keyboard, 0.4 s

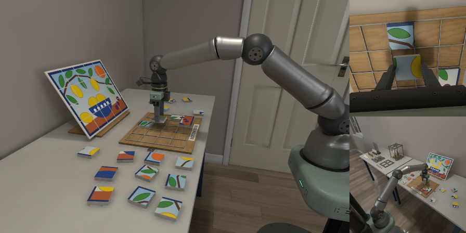R -59 355 857, 0 100 0, 22 0 98, 53. Base. Camera 415, 1 38 92, 100 -2 0

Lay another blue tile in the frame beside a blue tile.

> a5 f13 s9 e1 x13
